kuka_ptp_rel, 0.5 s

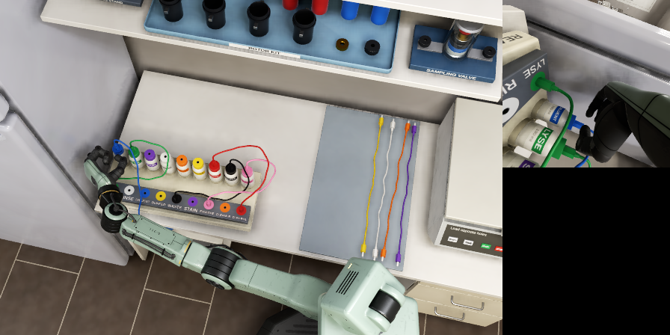R joints -69 57 43 -66 -52 -12, 577 716 910, 92 -26 -29, 29 96 4, 10, tips 22 36 129, 23 77 131, 8 53 88, -13 48 79. Torso joints 440. Base. Camera -177 210 2530, 41 4 -91, 6 -100 -2

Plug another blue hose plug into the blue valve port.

PTP_REL {A1 -1.30, A2 -1.00, A3 2.46, A4 0.36, A5 -1.76, A6 -1.01}
GRIP(23.7)
SET_thumb({thumb_x 0.2, thumb_y -10.3, thumb_z 0.0})
SET_index({index_x -0.8, index_y 10.2, index_z -1.1})
